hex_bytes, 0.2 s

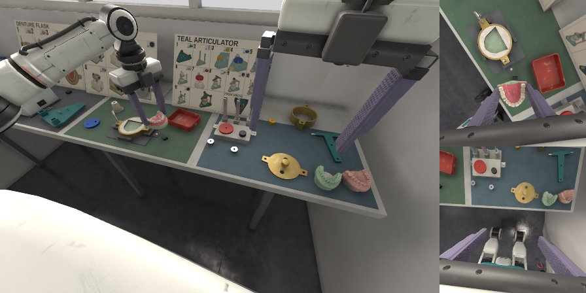R 126 185 197, 0 100 0, 93 0 -36, 128. L -225 350 451, 0 100 0, 61 0 79, 65. Base. Camera 470, 0 75 66, 100 0 0

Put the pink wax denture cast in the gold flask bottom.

800800800800800800000A5976970A7FA7EEC73921800800800
